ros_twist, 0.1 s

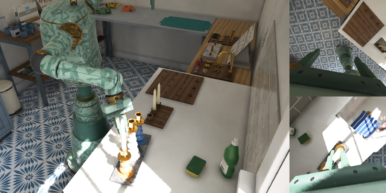R 323 -715 287, 20 -32 -93, -84 -54 1, 16. L 482 307 493, 1 0 -100, 0 -100 0, 110. Base. Camera 391 -1401 945, 2 81 -59, 100 -2 1

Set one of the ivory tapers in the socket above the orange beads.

right_twist: {linear: {x: 0.001, y: -0.002, z: -0.030}, angular: {x: 0.00, y: 0.00, z: 0.00}}
right_gripper: {position: 0.012}
left_twist: {linear: {x: 0.000, y: 0.000, z: 0.000}, angular: {x: 0.00, y: 0.00, z: 0.00}}
left_gripper: {position: 0.110}
cmd_vel: {linear: {x: 0.000, y: 0.000}, angular: {z: 0.00}}
